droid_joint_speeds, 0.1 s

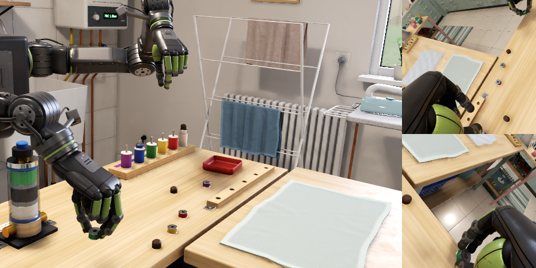R joints 85 29 -77 53 77 -58 4, 699 -205 98, 0 -1 -100, 94 35 0, 14, tips 16 27 124, 24 54 125, 6 58 126, -10 40 60, -21 40 54. L joints 89 48 -52 96 81 -92 16, 520 221 283, 0 0 -100, -88 47 0, 8, tips 15 -30 125, 16 -64 126, 6 -43 74, -10 -40 66, -21 -39 59. Torso joints 393. Base. Camera 1216 -748 476, -49 83 -26, 85 52 6

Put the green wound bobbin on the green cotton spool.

[0.01, -0.03, 0.03, -0.07, 0.04, -0.03, -0.05, 1.00, 0.000, 0.000, 0.000, 0.000, 0.000, 0.000, 0.003, -0.006, -0.011, 0.001, 0.005, -0.013, -0.003, 0.000, -0.014, 0.00, 0.00, 0.00, 0.00, 0.00, 0.00, 0.00, 0.91, 0.000, 0.000, 0.000, 0.000, 0.000, 0.000, 0.000, 0.000, 0.000, 0.000, 0.000, 0.000, 0.000, 0.000, 0.000, -0.001, 0.000, 0.000, 0.00]
